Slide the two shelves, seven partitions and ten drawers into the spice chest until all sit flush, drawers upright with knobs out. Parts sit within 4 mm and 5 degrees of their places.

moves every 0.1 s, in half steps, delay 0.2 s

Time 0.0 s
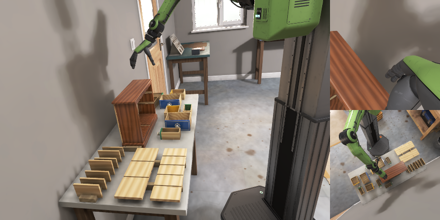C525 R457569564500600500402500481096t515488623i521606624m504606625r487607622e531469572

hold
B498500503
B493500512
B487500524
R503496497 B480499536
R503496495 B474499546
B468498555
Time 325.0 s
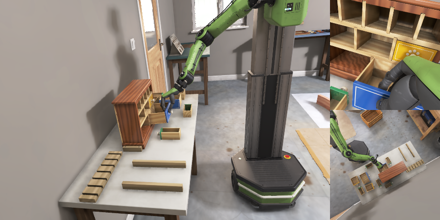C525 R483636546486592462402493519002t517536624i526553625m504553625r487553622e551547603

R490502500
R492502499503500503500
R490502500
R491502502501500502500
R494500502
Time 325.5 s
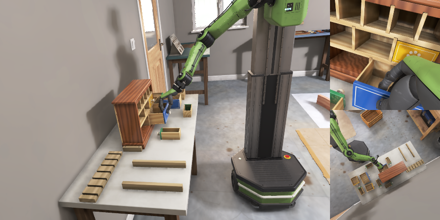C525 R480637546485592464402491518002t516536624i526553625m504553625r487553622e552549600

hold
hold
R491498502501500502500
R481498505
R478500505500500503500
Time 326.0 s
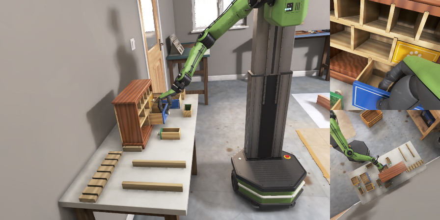C525 R479637546485592464402491518002t516536624i526553625m504553625r487553622e552550599

R477498503500500503500
R478498502
R484498503500500503500
R491496502
R494496502t503532484
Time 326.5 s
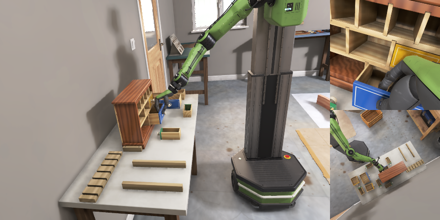C525 R474638547483592464402489518002t516536624i526553625m504553625r487553623e553552595

hold
Rt502532484
Rt500527489i495486494m500495497r501496498
Rt500511497i498495498m500498499r500499499
R501504504t500499500i500501500m500501500r500501500
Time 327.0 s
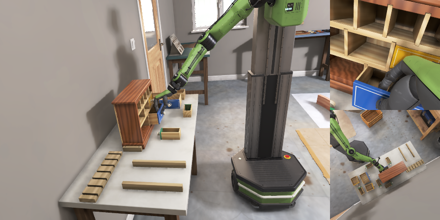C525 R472637547482592464403488519002t517536624i526553625m504553625r488552622e553552593

R501504504t500498500i500502500m500502500r500502500
Rt500498500i501503500m500504500r500504500
Rt500498499i501504500m500506500r500505500
R503506507t499495499i499508500m500513500r500508499
R505492509500498500500t499495499i497507500m500515500r500509500
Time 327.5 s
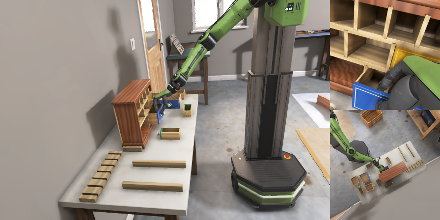C525 R472636546481591464403488520007t517532625i527555625m504552625r488554622e553552593

R503476510t499497500i495505500m501515500
R509466511500498503500t499501500m501513501r500503500
R518462513t499502501i497501500m500509501
R540472509502496499500r500505500
R557488501502496496500m499497501r500508501
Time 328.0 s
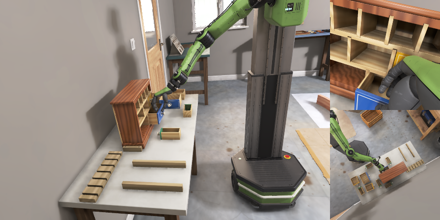C525 R472632545480591464403487520023t516528624i523564625m505567624r488560621e550547598

R567504495502498493500m500494500r500503501
R565506489m500494500
R555514489503500495500m500496500r500499500
R541528493502500493500
R525546496499500493500
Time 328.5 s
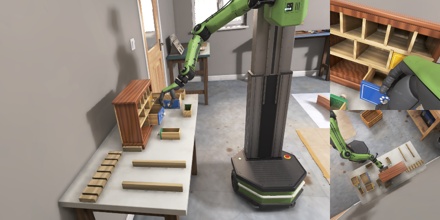C525 R486628545483592465402489519021t515529625i521564625m504566625r488566622e547539606

R515560496501500492500
R515562493501498492500
R518554491499498493500
R517540492501498494500
R513528494500498497500
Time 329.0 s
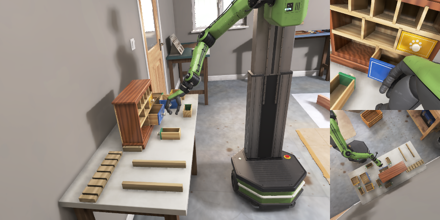C525 R493641543489593466402495519020t515529625i521564625m504564625r488565622e555551603

R499514498
R481504502498500501500
R473500504
R473500504500500503500
R473498504500500503500
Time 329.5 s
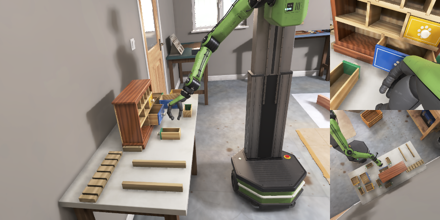C525 R494647542492593465402498517020t515529625i521564625m504564625r488565622e558557599

R473500504500500503500
R474500503500500503500
R475500504m500502500
R477500503498500501500
R480500503498500501500
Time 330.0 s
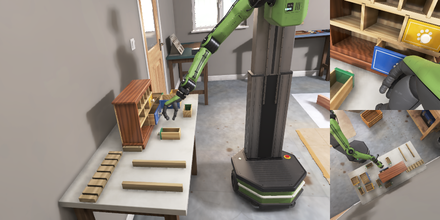C525 R487647543490593465402496517019t515529625i521564625m504563625r488565622e558557594

R481500502500500503500
R480500503
R481500502500500503500
R484500503
hold
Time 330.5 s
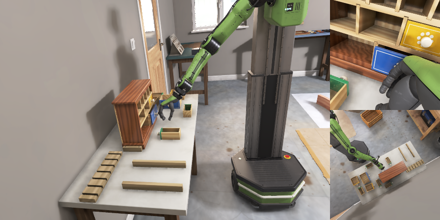C525 R481648544488593464402494517020t515529625i521564625m504564625r488565622e558558589

R497498500
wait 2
Rm500500501
R499498498
Rm500499500
hold
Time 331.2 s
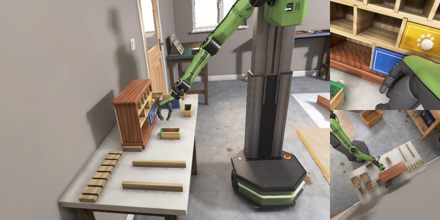C525 R478647544487592464402493517020t515529625i521564625m504565626r488565622e557558586

hold
hold
hold
hold
R501500502
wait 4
R497498500
hold
hold
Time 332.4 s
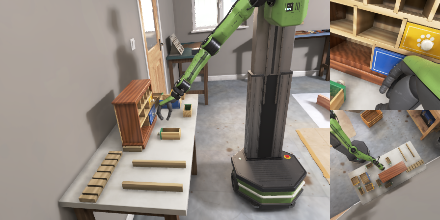C525 R478647544487592464402493517020t515529625i521564625m504564625r488565622e557558586

R502500499500500500500m500501500
hold
R500500500
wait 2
R497500500
Rm500501500
hold
R500500500
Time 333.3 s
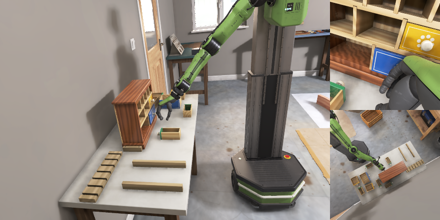C525 R478647544487592464402493517020t515529625i521564625m504564625r488565622e557558585

hold
hold
R498500501500500500500
R496500501
hold
hold
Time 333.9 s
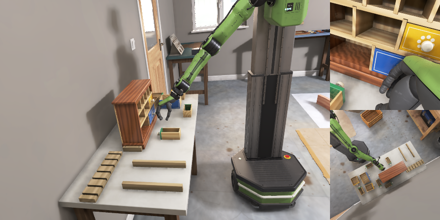C525 R477647544487592464402493518020t515529625i521564625m504564625r488565622e557558585

R500500500
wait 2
R500500500
R497500500
R497500500500500500500
hold
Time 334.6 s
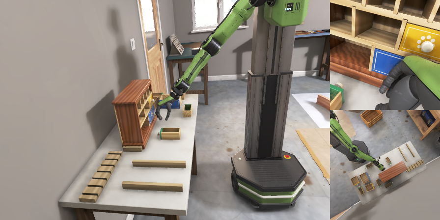C525 R477647544486592464402492518020t515529625i521564625m504564625r488565622e557558584

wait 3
R501502502
hold
Rm499500500
hold
hold
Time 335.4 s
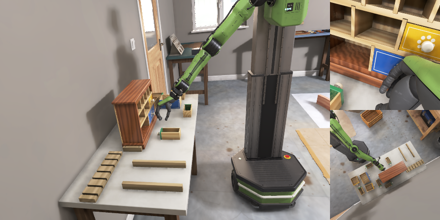C525 R476648545486592464402492518020t515529625i521564625m504564625r488565622e557558583

R500498500
R497498500m501500500
hold
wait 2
R525500496500500497500
R549502491501500494500
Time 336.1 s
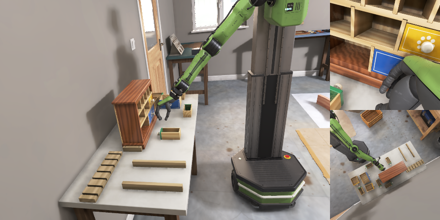C525 R476647545486592464402492518019t515529625i521564625m504563625r488565622e557558582

R556502493501498494500
R546500494499498496500
R536502494500500497500
R529502495500500497500
R519502498
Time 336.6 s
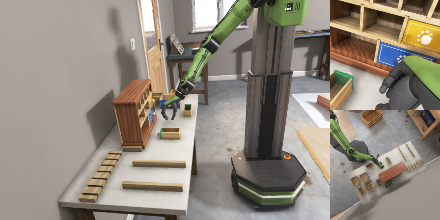C525 R487647543490593464402496517020t515529625i521564625m504564625r488565622e558557594

hold
R503502500500500500500
hold
hold
Rt500496501i500506502m500502501r500499500
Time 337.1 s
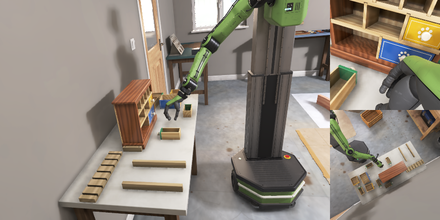C525 R490648542491593465402497517020t515529625i521564625m504564625r488565622e558557596

Rt500484502i501520503m500513502r500488492
Rt500469501i502529502m501526503r502475473
Rt500465498i502534497m502530501r502477457
Rt500473496m502529498r502489459
Rm501519497r500500474
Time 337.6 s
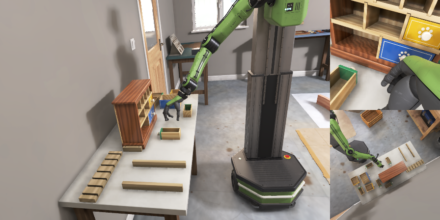C525 R490648542491593465402497517063t515508627i523588628m505582628r489545604e558557596

Rr500500489
Ri500502499r500500494
R500498503500498500500t500504501i500496501m500496500
R497498515501490502500t500511502i500488501m500488500
R494498531503480500500t500512501
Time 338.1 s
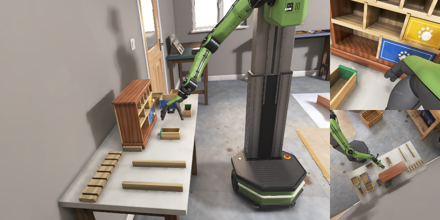C525 R490648542491593465402497517096t515488623i523603625m506606625r490540568e558557596

R492498550504470502500t500513500m500489500
R494496563506460501500t500510500i500494499m500488500
R499492575507452499500t500511500i500491499m500488500
R505488580509450498500t500513500i500490500m500488500
R514486584509448498500t500511500i500489500m500488500
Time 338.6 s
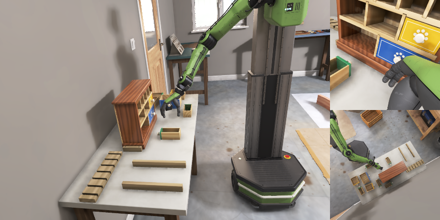C525 R489647554499594467401496490068t515505625i523589626m506588625r490540566e556553603

R520482586510448497500t500510500i500488500m500488500
R524478591509446495500t500509500i500488500m500488500
R531474593509446495500t500509500i500489500m500495500
R536470596506448495500t500505500i500494500m500495500
R540464598506448495500t500504500i500496500
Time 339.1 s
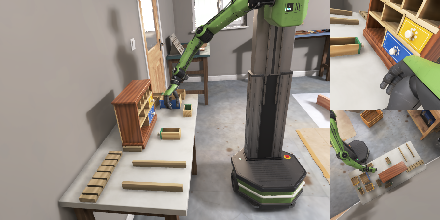C525 R494643578515597479417501444034t515521625i523571626m506569626r490540566e552543613

R543460599505448496500t500502499i500498499m500497499
R542456597503450495500t501509498i500494499m500495498r500500498
R542452597502452496500t500502500i500499500m500499500r500500499
R544450596499452498500
R545450595496454501500i500503500r500500501
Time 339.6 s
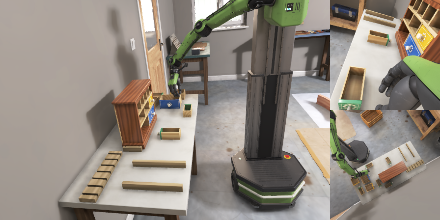C525 R505632605525597494452507412019t515530624i523563625m506564624r490540566e552535621

R545450592494458502500
R542452581494462502500i500501500
R539456571493468503500
R533462561491472505500
R529470549491478505500
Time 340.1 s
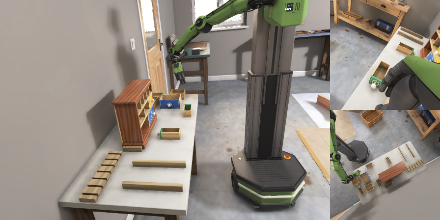C525 R516619630523597500490502401022t515528625i523566625m506565625r490540566e554530628

R523478535494484505500
R517484525497488503500
R508490514498494501500
hold
hold
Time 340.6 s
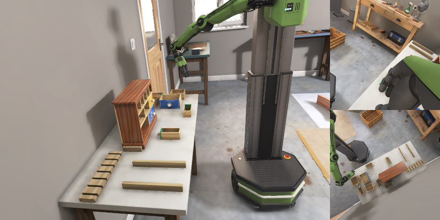C525 R522613641519598497507496400022t515528625i523566625m506565625r490540566e557530633

hold
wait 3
R500500497
hold
hold
R500498500
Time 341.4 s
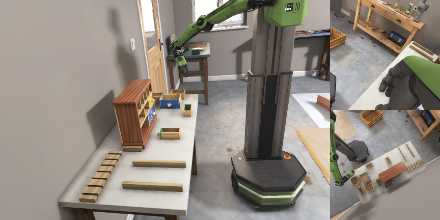C525 R522613640519598497507496400022t515528625i523566625m506565625r490540566e557530633

hold
B503500499
B511500497
B523500493
B536500488
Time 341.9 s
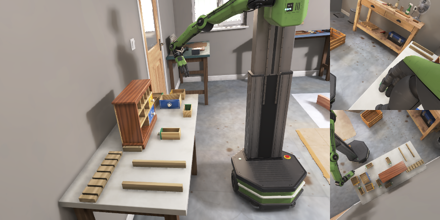C525 R522613640519598497507495400022t515528625i523566625m506565625r490540566e557530632

B546499485
B555499482
B561499481
B564499480
R500500500 B564499479
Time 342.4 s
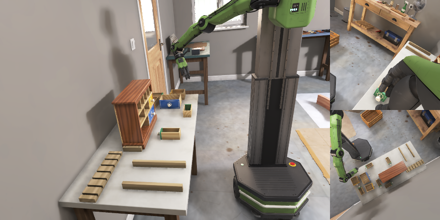C525 R522613624519598496501495400022t515528625i523566625m506565625r490540566e557530617

B563499479
B558499481
B552499483
B543499486
B533499490
